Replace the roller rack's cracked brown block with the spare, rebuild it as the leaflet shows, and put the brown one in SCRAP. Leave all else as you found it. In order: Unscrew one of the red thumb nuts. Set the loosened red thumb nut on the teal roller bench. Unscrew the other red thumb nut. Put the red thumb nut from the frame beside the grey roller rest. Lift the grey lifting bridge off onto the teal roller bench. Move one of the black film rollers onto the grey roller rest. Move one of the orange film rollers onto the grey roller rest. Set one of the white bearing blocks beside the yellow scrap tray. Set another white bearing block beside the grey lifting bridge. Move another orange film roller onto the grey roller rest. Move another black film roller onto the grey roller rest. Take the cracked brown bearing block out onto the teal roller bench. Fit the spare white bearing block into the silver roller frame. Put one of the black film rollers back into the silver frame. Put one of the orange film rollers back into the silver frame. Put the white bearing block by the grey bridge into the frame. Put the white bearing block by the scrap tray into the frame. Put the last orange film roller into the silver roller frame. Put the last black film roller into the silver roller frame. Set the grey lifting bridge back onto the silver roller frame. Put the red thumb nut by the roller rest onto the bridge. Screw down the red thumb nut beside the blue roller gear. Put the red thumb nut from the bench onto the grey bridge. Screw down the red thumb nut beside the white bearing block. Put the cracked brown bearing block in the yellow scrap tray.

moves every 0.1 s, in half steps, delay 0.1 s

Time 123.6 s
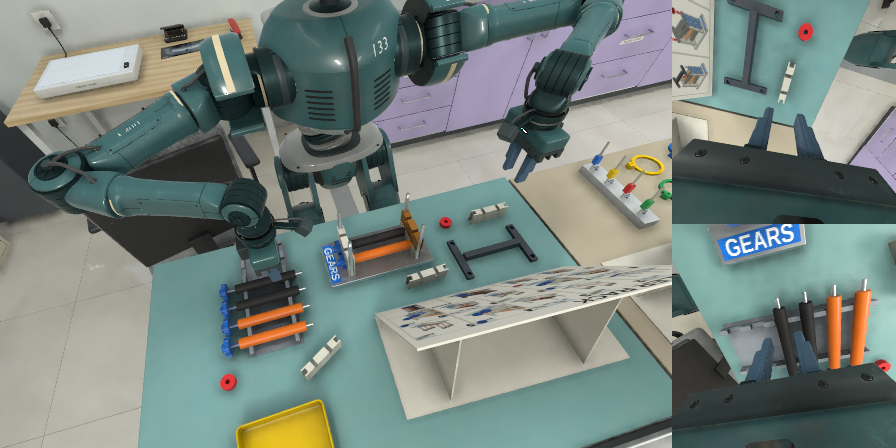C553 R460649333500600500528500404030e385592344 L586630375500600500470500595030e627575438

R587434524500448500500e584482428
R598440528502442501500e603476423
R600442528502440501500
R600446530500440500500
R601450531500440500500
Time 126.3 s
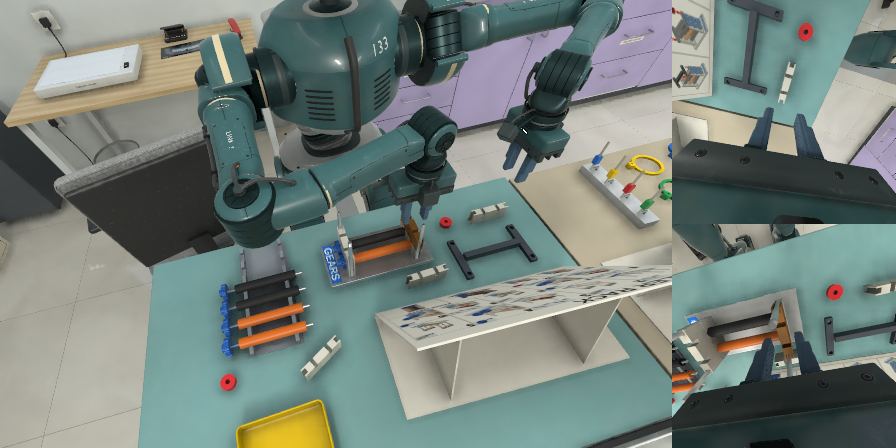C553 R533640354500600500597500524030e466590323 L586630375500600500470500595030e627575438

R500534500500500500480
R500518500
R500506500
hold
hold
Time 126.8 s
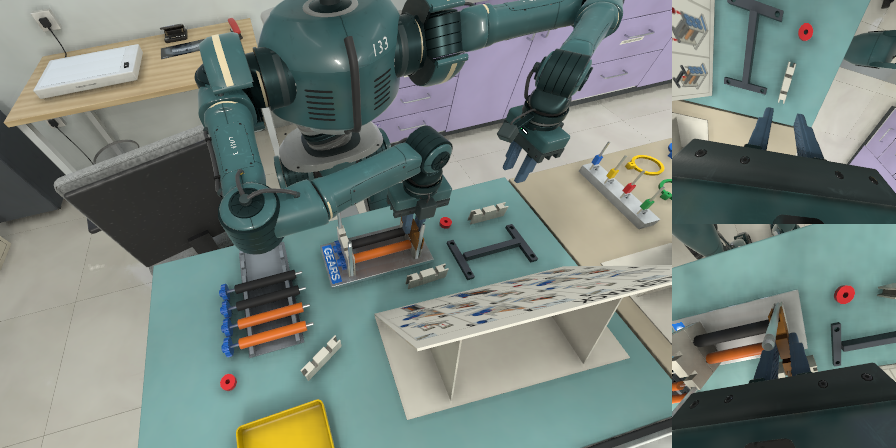C553 R533648354500600500597500524015e465594323 L586630375500600500470500595030e627575438

hold
R502500501501500498495
hold
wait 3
R502472501
R502442501
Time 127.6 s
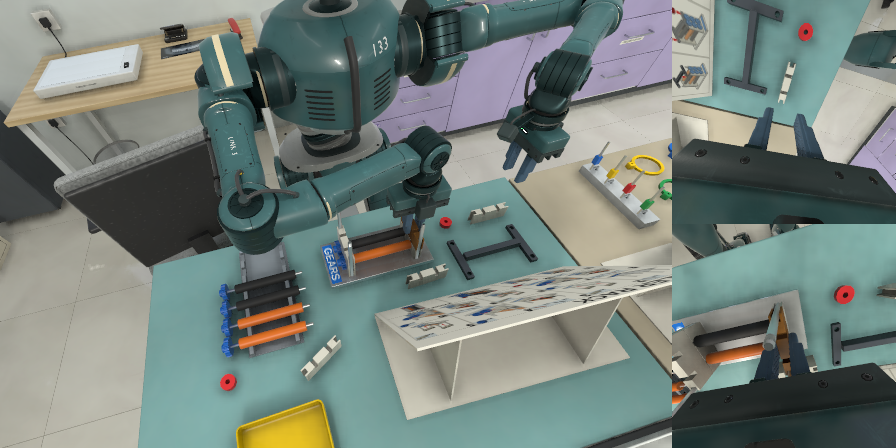C553 R533648354500600500597500524014e465594323 L586630375500600500470500595030e627575438

R502416501
R502402501
R498398495500502500500
R486406485500506500500e484430499
R456440455500518500500e442436490
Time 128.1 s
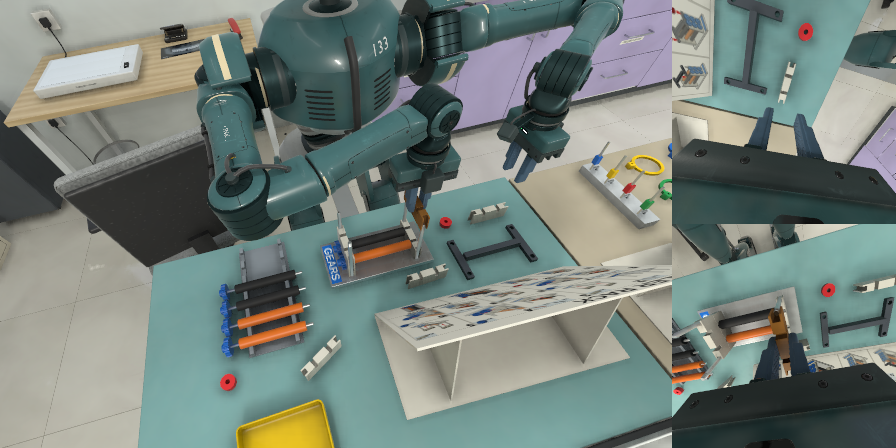C553 R533627354500600500597500523014e466583323 L586630375500600500470500595030e627575438

R429476429500530500500
R416502414500536500500
R413510410500536500500
R412514412499536502500
R412516412499538502500
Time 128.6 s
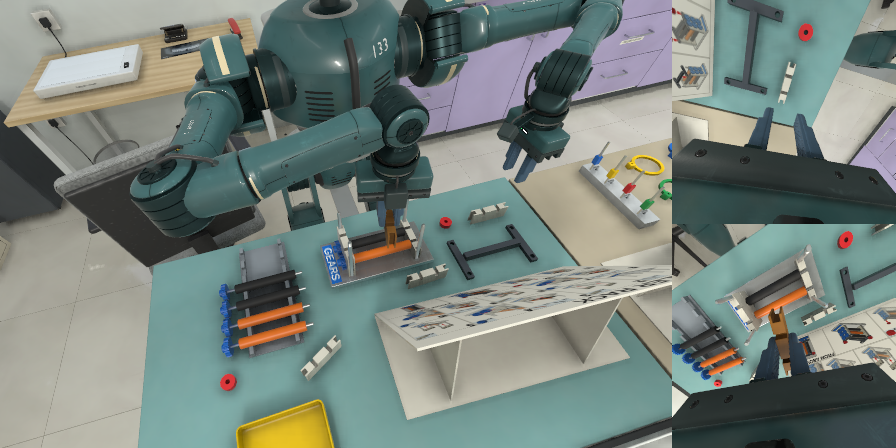C553 R515620336501600500600499498014e443577320 L586630375500600500470500595030e627575438

R416526414500536500500
R419540417500534500500
R422550420499534502500
R424556421499534502500
R424558421500532500500e438518521
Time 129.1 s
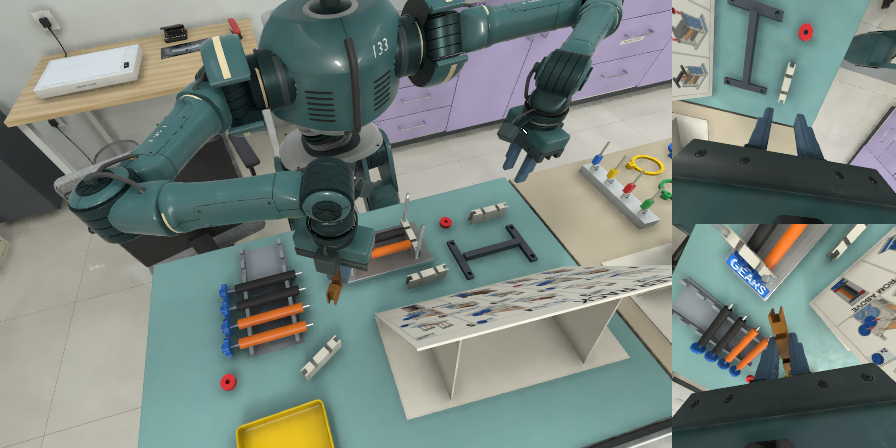C553 R492629313500600500594500465014e419583323 L586630375500600500470500595030e627575438

R422558420498532499500
R421558422498532499500
R425558423500532500500
R433556430500528500500
R444554442497524501500
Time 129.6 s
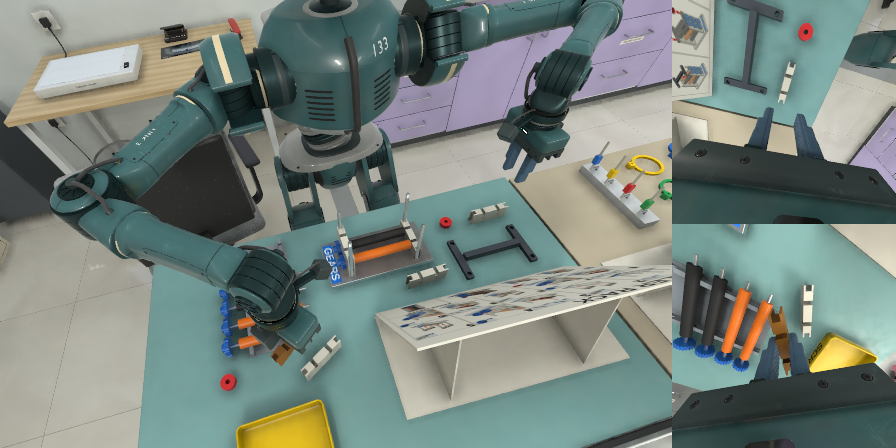C553 R471645292500600500579500439014e406589328 L586630375500600500470500595030e627575438

R458542458497518501500
R472528471500512500500
R486514485500506500500
hold
hold
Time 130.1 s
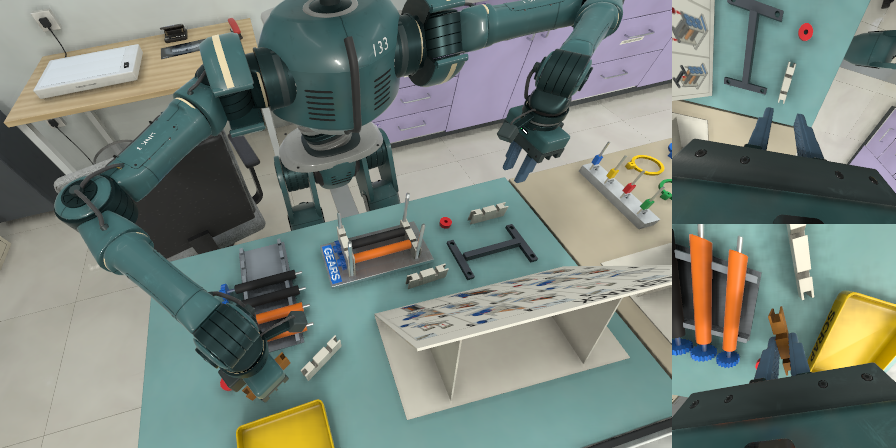C553 R460654282500600500569500428014e404592330 L586630375500600500470500595030e627575438

hold
hold
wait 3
R502518501
R502534501501500498500
R499534502
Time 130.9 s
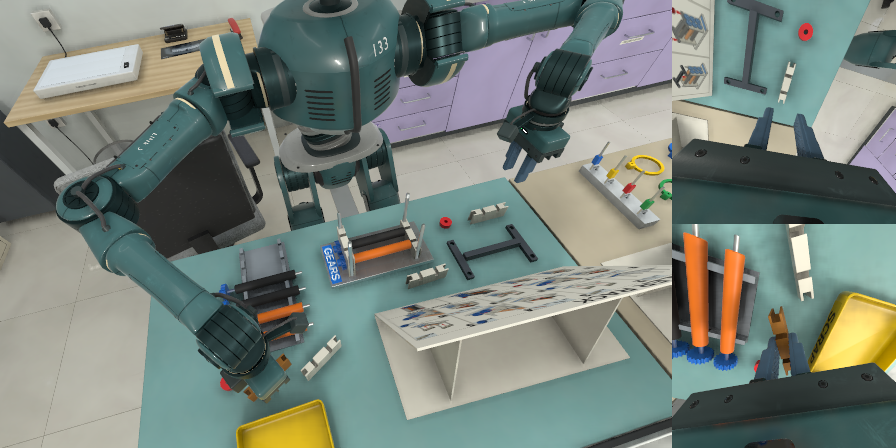C553 R461657282500600500569500428014e404593330 L586630375500600500470500595030e627575438

R500520500500500500516
R500508500500500500500
R502504501
hold
R500500500
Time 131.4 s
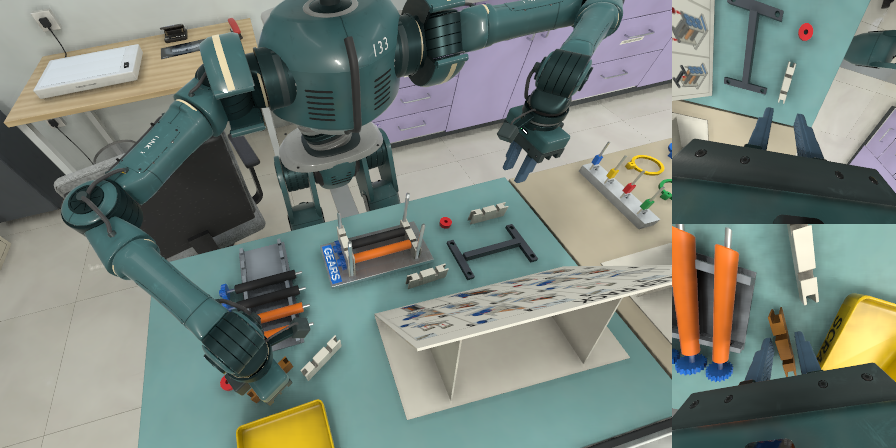C553 R461661282501600500569500428030e404595330 L586630375500600500470500595030e627575438

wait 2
R500474500 L479510480499500504500
R498448506500502500497 L456520457498500506500
R497440533500510500500 L435528437497500509500
R493450568500520500500 L422534426496500511500
R491472599499530502500 L415536422495500513500e477484390
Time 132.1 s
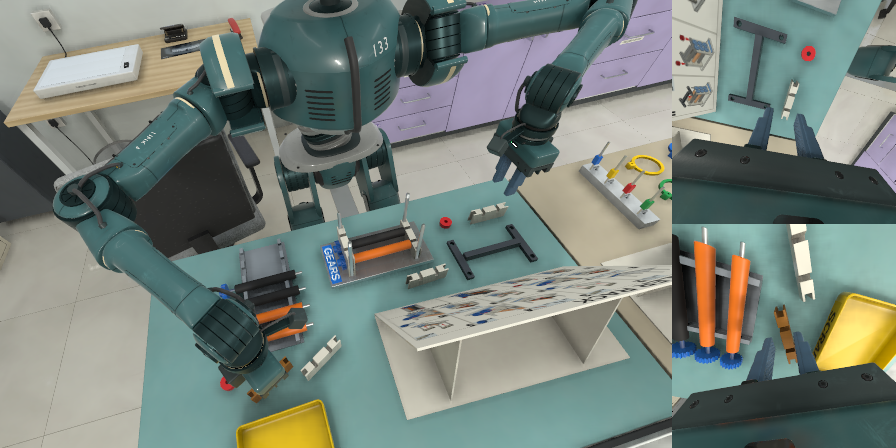C553 R460652285501600500567500426027e402592331 L577634367496600499470500596030e627572427

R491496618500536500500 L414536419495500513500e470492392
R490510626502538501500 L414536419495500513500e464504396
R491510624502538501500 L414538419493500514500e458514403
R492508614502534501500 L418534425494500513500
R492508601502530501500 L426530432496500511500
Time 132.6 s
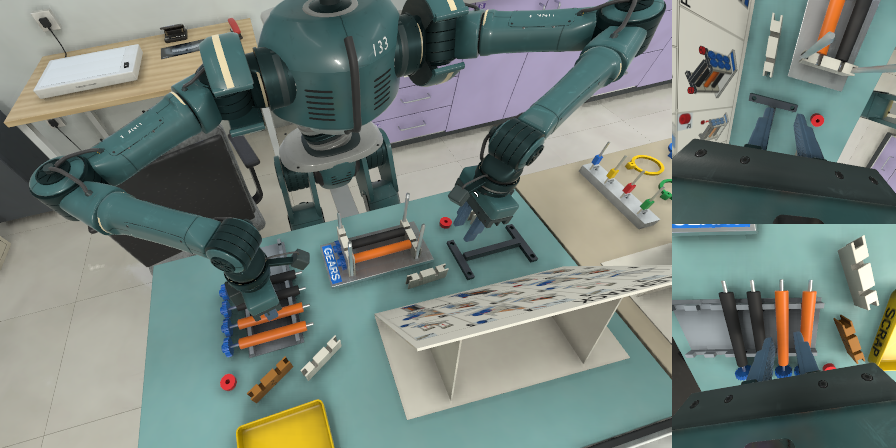C553 R459650315500600499541499409027e389590341 L554644346484599496471500596030e618571398

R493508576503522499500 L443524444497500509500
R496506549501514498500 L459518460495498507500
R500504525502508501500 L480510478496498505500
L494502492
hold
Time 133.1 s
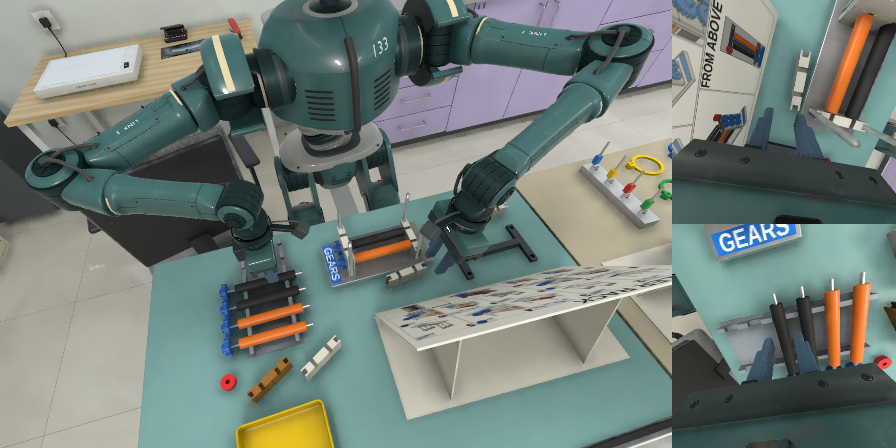C553 R457651332500600499524499403027e384591345 L541650334477597493470500595030e609576384

R500500500
hold
L500500500
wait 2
L481496493505496485500
L460492486510490470500
L440492490511486468500
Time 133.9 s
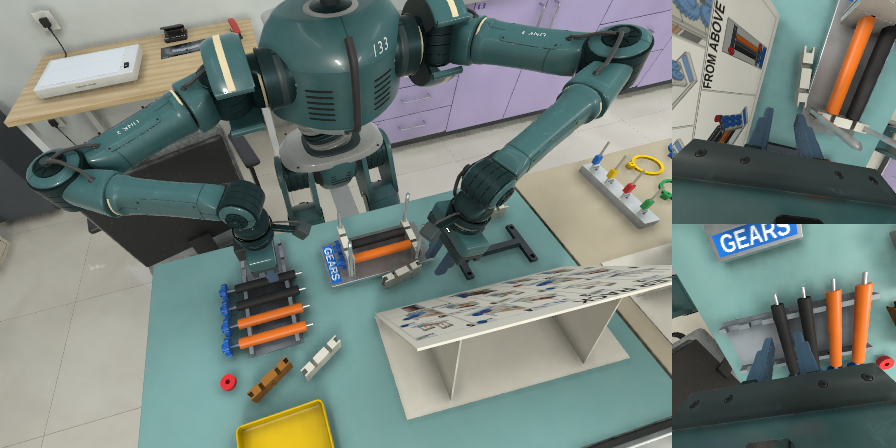C553 R458651332500600500523500403027e384591345 L540650334480598494469500595030e607575382

L432494500509486474500e408470436
L444498508505488485500
L458500511502492494500
L478502507
hold
